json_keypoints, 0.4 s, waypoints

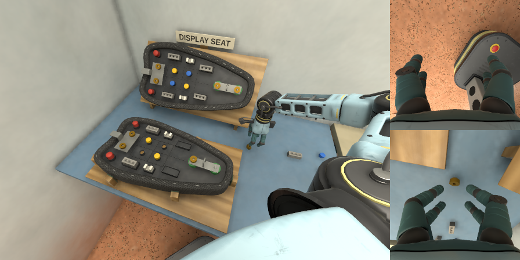R 374 -494 858, -2 -3 -100, 80 -61 0, 39, tips 18 -28 131, 19 28 131, -19 28 131, -19 -27 131. L 64 318 485, 0 0 -100, 48 -88 0, 112, tips 19 66 131, 19 -66 131, -19 -66 131, -19 66 131. Base. Head -29 50. Camera 119 -38 1452, 56 -31 -77, -48 -88 0
{"right": {"points": [376.2, -490.3, 977.8, 350.5, -475.7, 857.8, 397.5, -511.5, 858.0], "thumb": [18.3, -27.6, 131.3], "index": [18.6, 27.7, 131.3], "middle": [-18.6, 27.5, 131.4], "ring": [-18.6, -27.3, 131.3]}, "left": {"points": [63.7, 317.9, 605.2, 95.0, 260.1, 485.1, 32.1, 375.8, 485.2], "thumb": [18.6, 66.1, 131.0], "index": [18.6, -66.1, 131.1], "middle": [-18.6, -66.1, 131.1], "ring": [-18.6, 66.1, 131.0]}, "base": [0.0, 0.0, 0.000], "head": [-0.501, 0.872]}

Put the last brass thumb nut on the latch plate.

{"right": {"points": [363.8, -501.5, 967.7, 342.9, -480.4, 847.8, 384.6, -522.0, 847.6], "thumb": [18.3, -27.7, 131.2], "index": [18.6, 28.1, 131.6], "middle": [-18.6, 27.2, 131.4], "ring": [-18.6, -27.9, 131.2]}, "left": {"points": [63.8, 318.1, 605.1, 95.1, 260.2, 485.1, 32.1, 375.9, 485.1]}, "base": [0.0, 0.3, 0.000]}
